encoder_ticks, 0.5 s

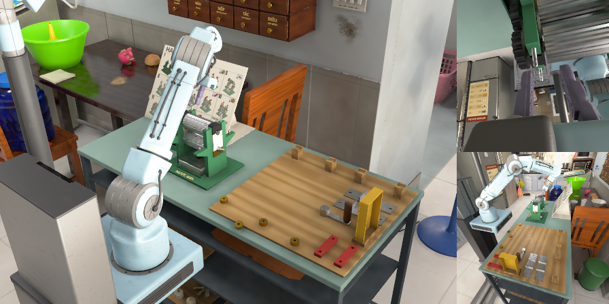R joints -9 44 31 69 -43 117 -2, 526 256 229, -49 1 -87, -1 -100 -1, 31. Torso joints 544. Base. Camera -562 -864 955, 64 57 -52, 65 -76 -3
1951,2552,2396,2835,1563,3378,2023,31,544,0,0,2048

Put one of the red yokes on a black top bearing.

2082,2430,2382,3014,1606,3252,1977,31,544,0,0,2048
